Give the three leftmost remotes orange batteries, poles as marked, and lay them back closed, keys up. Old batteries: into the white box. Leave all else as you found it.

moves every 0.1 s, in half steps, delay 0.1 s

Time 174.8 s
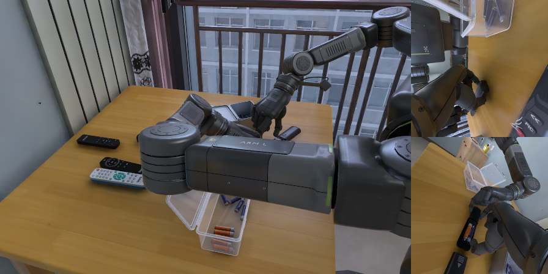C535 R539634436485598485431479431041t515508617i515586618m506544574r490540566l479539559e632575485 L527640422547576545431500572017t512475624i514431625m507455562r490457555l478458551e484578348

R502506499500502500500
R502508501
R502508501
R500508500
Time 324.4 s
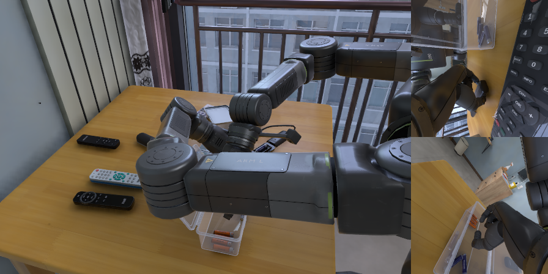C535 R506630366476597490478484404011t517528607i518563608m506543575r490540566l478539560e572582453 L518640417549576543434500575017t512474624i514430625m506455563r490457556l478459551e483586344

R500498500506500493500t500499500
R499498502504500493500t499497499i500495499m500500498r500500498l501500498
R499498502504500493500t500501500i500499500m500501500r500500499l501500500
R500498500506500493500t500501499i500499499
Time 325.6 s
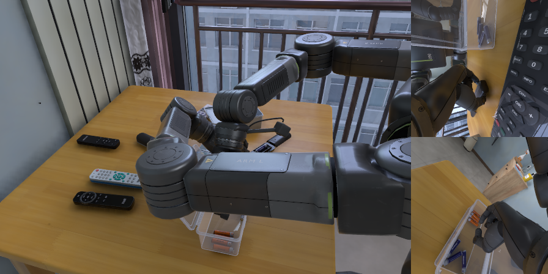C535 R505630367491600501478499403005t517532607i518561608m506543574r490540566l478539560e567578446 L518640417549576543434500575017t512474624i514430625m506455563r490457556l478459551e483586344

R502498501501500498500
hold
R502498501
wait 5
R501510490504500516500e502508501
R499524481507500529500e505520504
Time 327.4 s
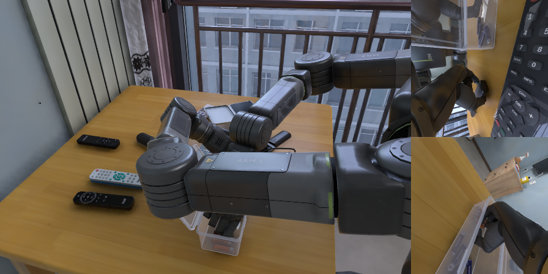C535 R504641364473596506478500403005t517532607i518561607m506543574r490540566l478539560e569590446 L518640417549576543434500575017t512475624i515430625m506455563r490457556l478459551e484586344

R507504519
R507504519
R507504519
R506500516
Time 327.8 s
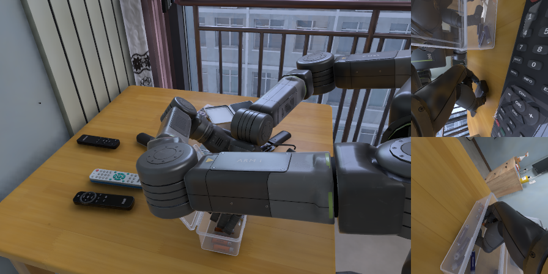C535 R505642368473596506478500403005t517532607i518561607m506543574r490540566l478539560e571591448 L518640417549576543434500575017t512474624i514430625m506455563r490457556l478459551e484586344

R505492512
R503482503501500498500i499500501
R501464496500500494500i500500501
R498450491498500485500e480462488
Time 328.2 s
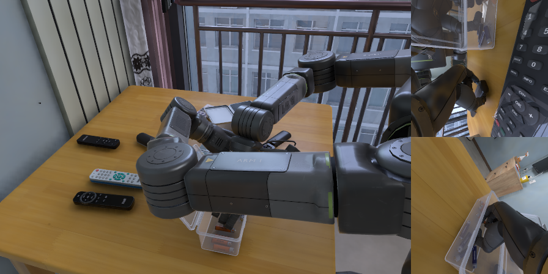C535 R506640370473596506478500403005t517532607i518562608m506543574r490540566l478539560e572591450 L518640417549576543434500575017t512474624i514430625m506455563r490457556l478459551e484586344

R496448484495500474500i500500499e472462474
R493458481492500469500i500500499e470474465
R496474484494500478500
hold
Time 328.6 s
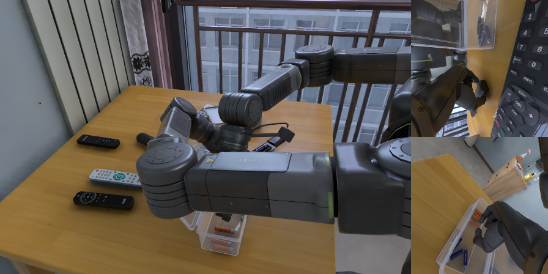C535 R506631367489599503478500403005t517532607i518562608m506543574r490540566l478539560e567584446 L518640417549576543434500575017t512474624i514430625m506455563r490457556l478459551e484586344

hold
R504498501500500500500
R502498501
hold
hold
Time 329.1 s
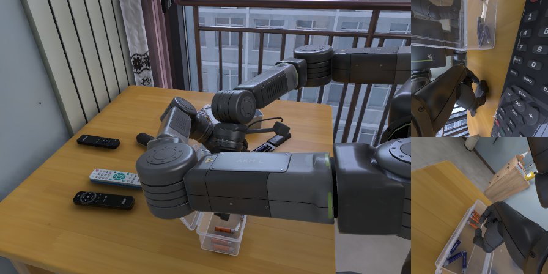C535 R506630367493600502478500403005t517532607i518562608m506543574r490540566l478539560e566584444 L518640417549576543434500575017t512474624i514430625m506455563r490457556l478459551e484586344

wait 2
R501510498504500516500
R502522494507500529500
R502536492506500531500
R502542494504500524500
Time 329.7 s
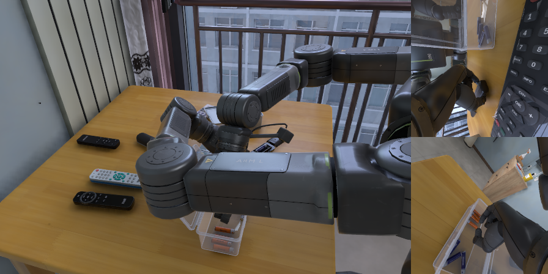C535 R505633366484599504478501403005t517532607i518562608m506543574r490540566l478539560e567584446 L518640417549576543434500575017t512474624i514430625m506455563r490457556l478459551e484586344

R502538499503500513500
R504530501e506528500
R504516507e508522502
R505506514
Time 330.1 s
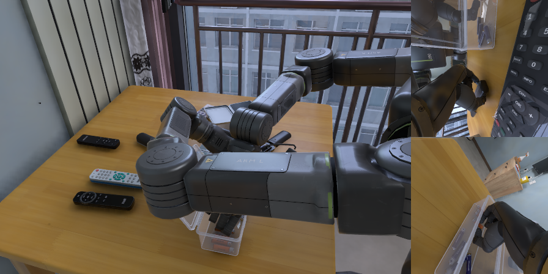C535 R505640365473596506478500403005t517532607i518562608m506543574r490540566l478539560e569588447 L518640417549576543434500575017t512474624i514430625m506455563r490457556l478459551e483586344

R505502518
R507502519
R507502519
R507504519i499501502
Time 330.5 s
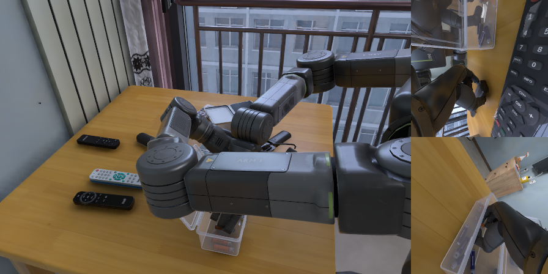C535 R505641368473596506478500403005t517532607i518561607m506543574r490540566l478539560e571590449 L518640417549576543434500575017t512474624i514430625m506455563r490457556l478459551e484586344

R507502519
R506500516
R503494511i500500501
R501482502501500498500
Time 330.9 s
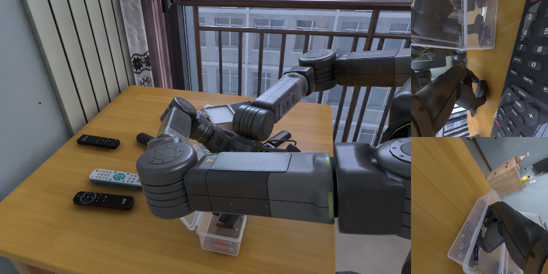C535 R507642372473596506478500403005t517533607i518562608m506543574r490540566l478539560e573590452 L518640417549576543434500575017t512474624i514430625m506455563r490457556l478459551e484586344

R500464494498500493500i500500499
R498450485496500484500
R492450475495500474500i500500499
R491456466494500469500
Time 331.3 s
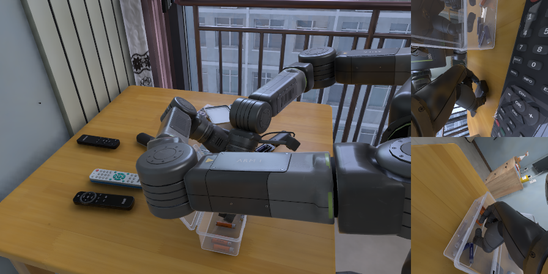C535 R506636371478597505478500403005t517532607i518562608m506543574r490540566l478539560e572588450 L518640417549576543434500575017t512474624i514430625m506455563r490457556l478459551e484586344

R494474476494500478500
hold
hold
hold
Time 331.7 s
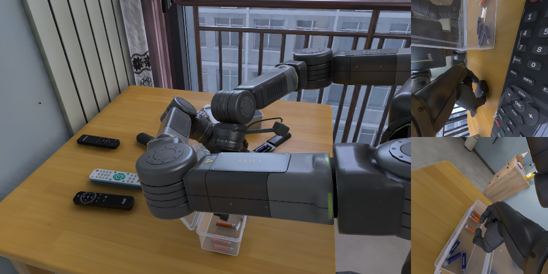C535 R505630366493600501478500403005t517532607i518562608m506543574r490540566l478539560e567585444 L518640417549576543434500575017t512474624i514430625m506455563r490457556l478459551e484586344

hold
hold
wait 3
R501510498501498513500
R501520498501498525500
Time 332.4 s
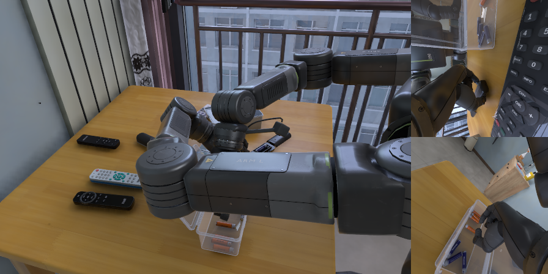C535 R505631366490600501478499402005t517532607i518562608m506543574r490540566l478539560e567586444 L518640417549576543434500575017t512474624i514430625m506455563r490457556l478459551e484586344

R502530499500498531500e520516524
R502532499498500529500
R502536499
R502536499500500506500
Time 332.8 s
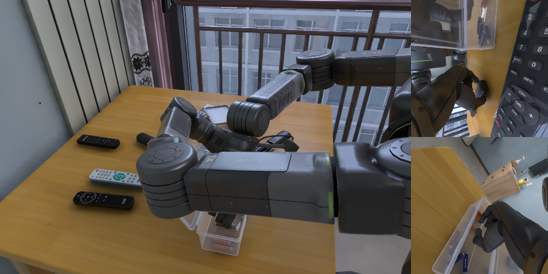C535 R505637366473596501479495402005t517532607i518562608m506543574r490540566l478539560e570588448 L518640417549576543434500575017t512474624i515430625m506455563r490457556l478459551e484585344

R502528501
R504518501
R503512505
R504508507
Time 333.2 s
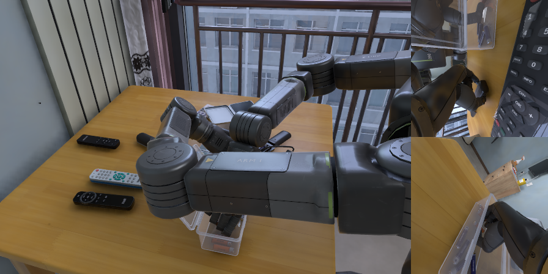C535 R505643366472596501479495402005t517532607i518562608m506543574r490540566l478539560e571593448 L518640417549576543434500575017t512474624i515430625m506455563r490457556l478459551e484585344

R504506509
R504504507
R503502505
R503502503
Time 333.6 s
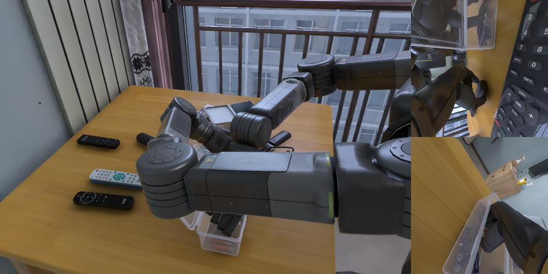C535 R505643367472596501479495402004t517534606i518562608m506543574r490540566l478539560e572593449 L518640417549576543434500575017t512474624i515430625m506455563r490457556l478459551e484585344

Rt500501500i500497500
Rt500503500i500495500
hold
Rt501503501i501496501
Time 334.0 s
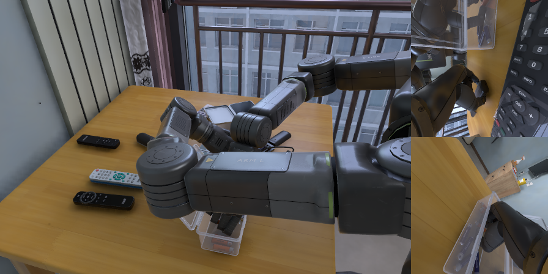C535 R505644368472596501479495402001t517535606i518559607m506543574r490540566l478539560e572593449 L518640417549576543434500575017t512474624i515430625m506455563r490457556l478459551e484586344

Rt501498500i500499500
Rt501500499i501498499m500500498r500500498l500500499
Rt500502498i500497498m500500497r500500497l501500497
Rt500503499m500500497
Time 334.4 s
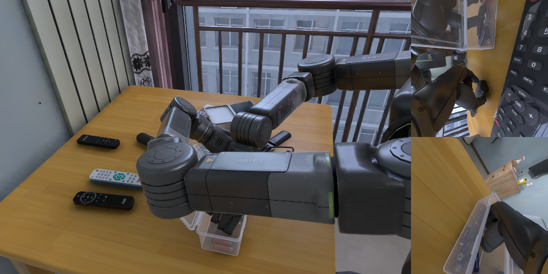C535 R505644368472596501479495402000t517535606i519557607m506544573r490540565l478539559e572593449 L518640417549576543434500575017t512474624i514430625m506455563r490457556l478459551e484586344

Rm500500497r500500497l501501497
Rm500500497r500500497
Rm500500497r500500497l500500498
Rm500500497r500500497l500500498
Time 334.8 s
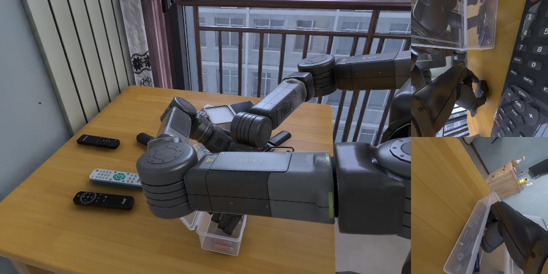C535 R505644368472596501479495402000t517536605i519557607m507544569r490540561l479540556e572593449 L518640417549576543434500575017t512474624i514430625m506455563r490457556l478459551e484586344

R502496501
R502490501m500500497r500501498l500501498
R502484501m500501498
R502480501t500501500i500498500r500502500
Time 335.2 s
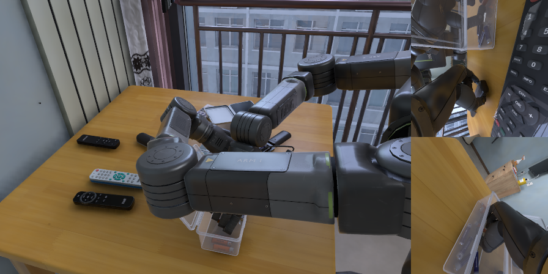C535 R505642368472596501479495402000t517536606i519557607m507544565r490541558l479541553e572592449 L518640417549576543434500575017t512474624i514430625m506455563r490457556l478459551e484586344

R502472501m500500501l500500501
R500454500m500500502r500500501
R500434500t500502499
R502422501e492454506
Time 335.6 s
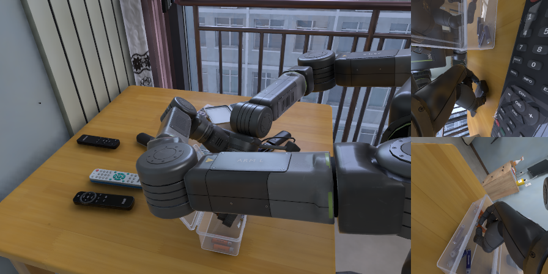C535 R505636368472596501479495402000t517535606i518557608m507544567r490541559l478541554e572590450 L518640417549576543434500575017t512474624i515430625m506455563r490457556l478459551e484586344

R502434499e495460505
R502464501e497480503
Re500496500
hold
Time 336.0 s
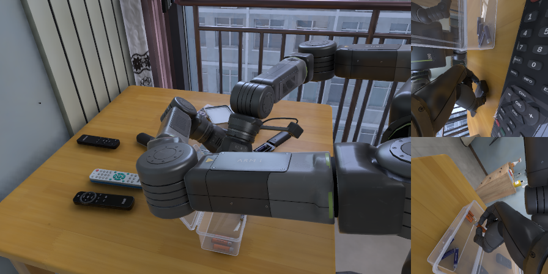C535 R505625368472596501479495402000t517535606i518557608m507544567r490541559l478541554e571583451 L518640417549576543434500575017t512474624i514430625m506455563r490457556l478459551e484586344

hold
Lt506462484i507539482
hold
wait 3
R513476527499526498500
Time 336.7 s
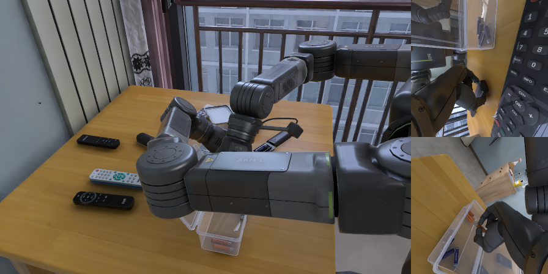C535 R505625368472596501479495402000t517535606i518557608m507544567r490541559l478541554e571583450 L518640417549576543434500575017t512474623i515430625m506455563r490457556l478459551e484585344

R525452552497554495500
R532438565495568495500
R530440564495570495500
R528444564496570493500i501497498r499500501l501500501
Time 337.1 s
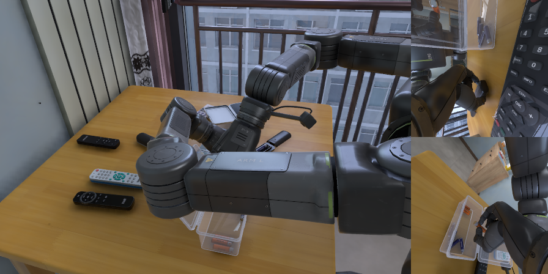C535 R509618376476597507451495413000t517535606i518557608m507544567r490541559l478541554e576576458 L518640417549576543434500575017t512474623i515430625m506455563r490457556l478459551e484585344

R530446566495572495500t501503499r499500500
R530456564493570494500i501496498l501500500
R530466566493570496500t501504499m500500499r500501498l500500499
R530478566493570496500m500500498l500500498e524472519
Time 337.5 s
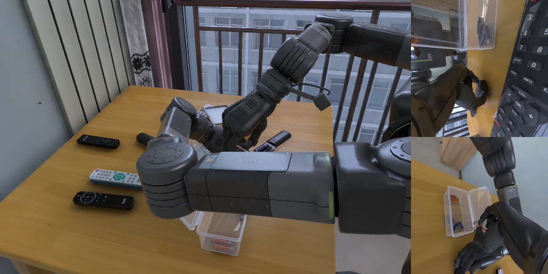C535 R515608390485598513416494447000t517536606i519556608m507544567r490541560l479541554e582569465 L518640417549576543434500575017t512474623i515430625m506455563r490457556l478459551e484585344

R530488566495572496500
R530500566495570496500r500501499
R531510567492570498500
R531522567492570500500
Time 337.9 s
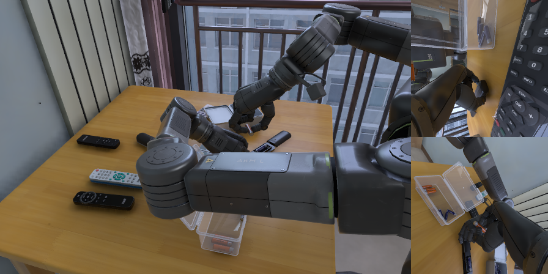C535 R521605404494599514400495494000t518536606i519556608m507544565r490542558l478541553e587565468 L518640417549576543434500575017t512474623i515430625m506455563r490457556l478459551e483586344

R531530567494570500500
R531538567494570500500
R530540566495568503500e514522510
R528544557495560503500e512516508
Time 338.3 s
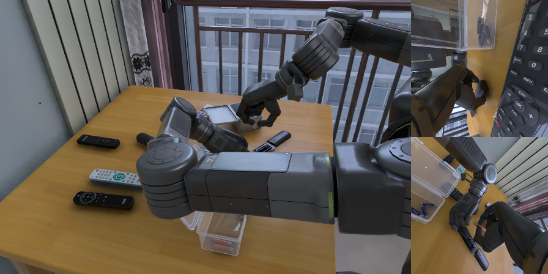C535 R528611418499600509410495543000t518536606i519556608m507544565r490543558l478541553e591569471 L518640417549576543434500575017t512474623i515430625m506455563r490457556l478459551e483586344

R524548548497552503500e509502505
R516554533498536501500t500503498i500497498l500501500e507508504
R511560522499522502500t500502499i500498499m500500501r500499501l500500501e504524501
R506566508500510500500e501538498
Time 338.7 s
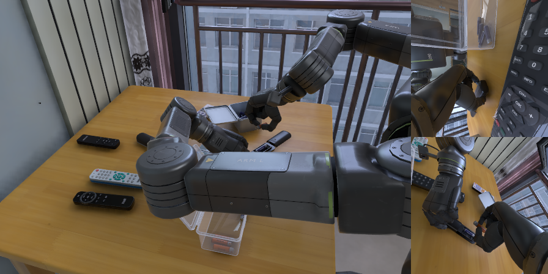C535 R532621428499600507431495572000t518536606i519556608m507544565r490543558l478541552e593571472 L518640417549576543434500575017t512474623i515430625m506455563r490457556l478459551e484586344

R503564503m500500502r500499502e501538498
R500540500l501500501
hold
hold
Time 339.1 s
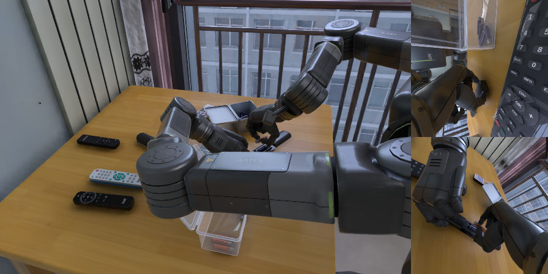C535 R533633429500600507435495576000t517536606i519557608m507544567r490541560l478541554e594578472 L518640417549576543434500575017t512474623i515430625m506455563r490457556l478459551e484586344

R501498498
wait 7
R501498498
hold
hold
hold
R502514499
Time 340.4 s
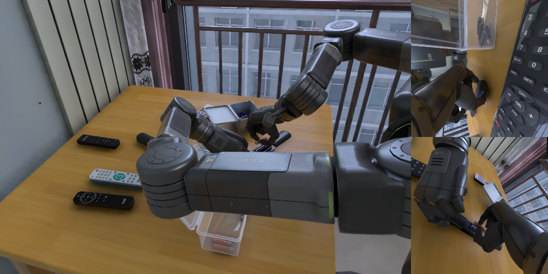C535 R533633429500600507435495575000t517536606i519557608m507544567r490541560l479541554e593578472 L518640417549576543434500575017t512474623i515430625m506455563r490457556l478459551e484586344

R504528499498498501500
R504530499
R502522501
R500516500 Lt508462483
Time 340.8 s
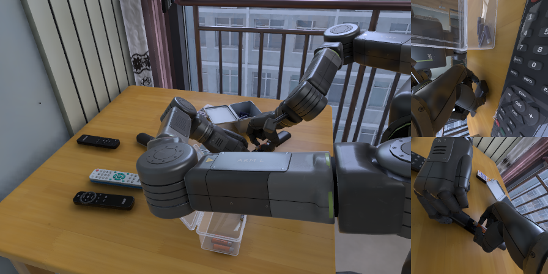C535 R533638429499600506434495575000t517536606i519557608m507544567r490541560l479541554e594581472 L518640417549576543434500575017t512474623i515430625m506455563r490457556l478459551e484586344

R500514500
hold
hold
hold
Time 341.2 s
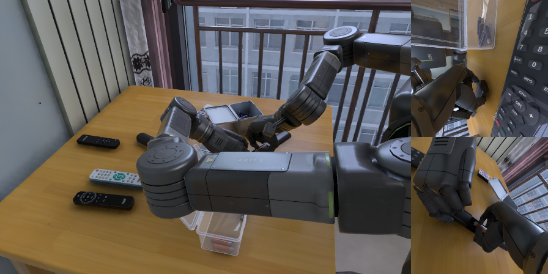C535 R533640429499600506434495575000t517536606i519557608m507544567r490541560l479541554e594583472 L518640417549576543434500575017t512474623i515430625m506455563r490457556l478459551e484586344

Rt500501500
Rt500499500i500499500
Ri500501500
Rt500498500i500502500
Rt500498500i500503500
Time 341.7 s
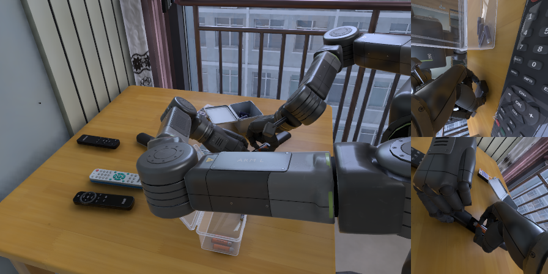C535 R533640429499600506434495575001t517535606i519556607m507544567r490541560l479541554e594583472 L518640417549576543434500575017t512474623i515430625m506455563r490457556l478459551e484586344

Rt500497500i499504500
Rt500499500
Ri499503501
R502492501
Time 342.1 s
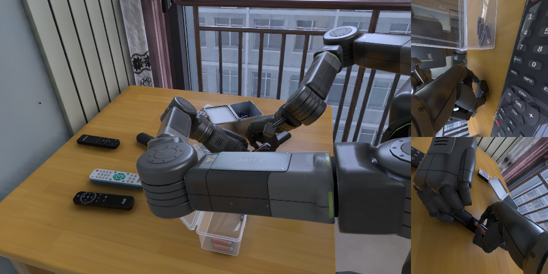C535 R533640429499600506434495575005t517532606i518560607m507544567r490541560l479541554e594583472 L518640417549576543434500575017t512474623i515430625m506455563r490457556l478459551e484586344

R502480501
R500470500500496500500t500494501i499506500m500500502r500500502l500500501e503478505
R501468498498488499500t499489501i499511500m500499504e510472509
R502474501496478499500t498486501i498515499m500499505r500500503l500500503
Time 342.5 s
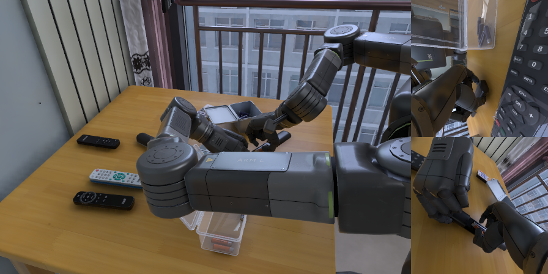C535 R533637429499600506433495574007t517531607i518563608m507544568r490541560l479541554e595581472 L518640417549576543434500575017t512474623i515430625m506455563r490457556l478459551e484586344

R504486501497468497500t497484507i498516508m500500504l500500502
R501492502495464496500t498487509i499510509m500500503r500500502
R502494501495462495500i499508508r500500502l500500502
R502494501495462495500t500496503
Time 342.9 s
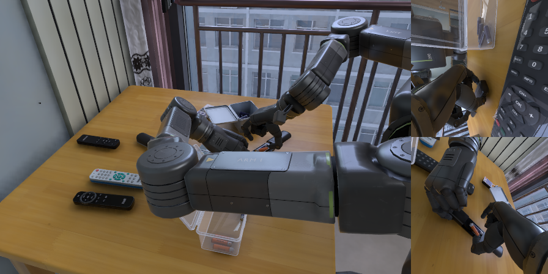C535 R533634429501600502418499557037t515511615i515583616m507544573r490541564l478541557e602576477 L518640417549576543434500575017t512474623i515430625m506455563r490457556l478459551e484585344

R502496501495462495500t500498502
R501496502495462495500r500499501l500499501e532484513
R501494502497462495500
R502494501497462495500r500499501l501499500
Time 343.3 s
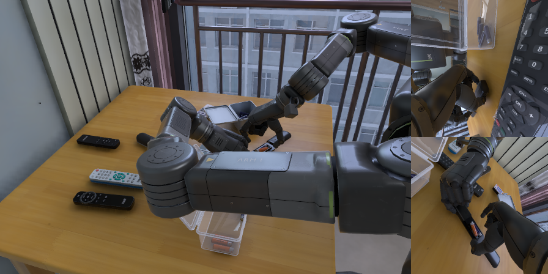C535 R533633430505600501406504533041t515508618i515586618m507543574r490541565l478540559e609573480 L518640417549576543434500575017t512474623i515430625m506455563r490457556l478459551e484586344

R502494501498462493500l501499500
R500496500498462493500
R500496500498462493500
R502496499500462494500
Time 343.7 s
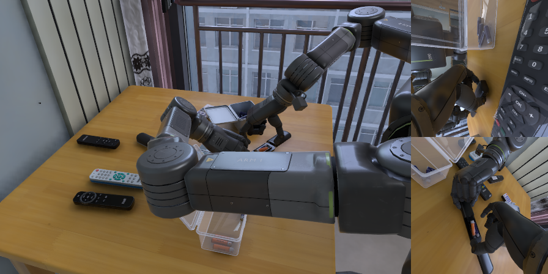C535 R534633430509600501401509506041t515508618i515586618m507543574r490540566l479539559e612572481 L518640417549576543434500575017t512474623i515430625m506455563r490457556l478459551e484586344

R502494499500462494500e506482502
R502494499500462494500
R500494500500462494500
R502496501502462494500
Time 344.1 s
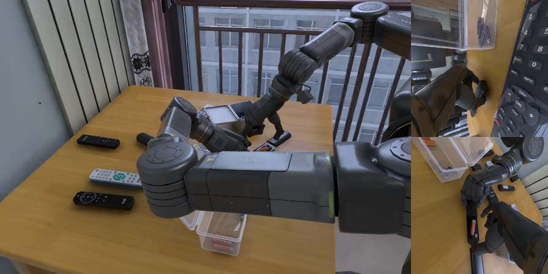C535 R534632430513599504403514480041t515508618i515586618m507543574r490540566l479539559e613569481 L518640417549576543434500575017t512474623i515430625m506455563r490457556l478459551e484585344

R502496499502460494500
R502496499502460492500
R501496498502462492500
R501496498502462494500
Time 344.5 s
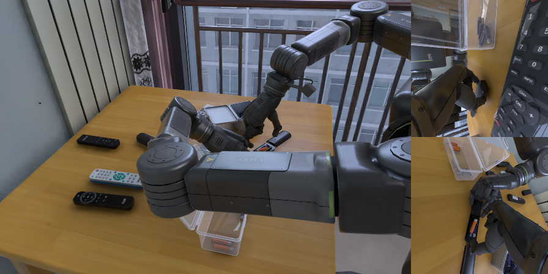C535 R535631430516598509413519454041t515508618i515586618m507543574r490540566l479539559e611568480 L518640417549576543434500575017t512474623i515430625m506455563r490457556l478459551e484585344

R502496499504462495500e485496496
R502496499504470495500
R502496499503484497500
hold
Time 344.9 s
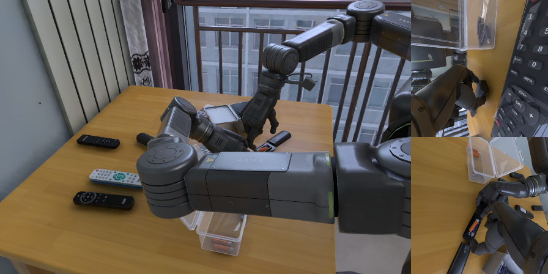C535 R535631430517598514425522437041t515508618i515586618m507543574r490540566l479539559e609568480 L518640417549576543434500575017t512474623i515430625m506455563r490457556l478459551e483586344

hold
hold
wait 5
R501510498500502500500
R501518498
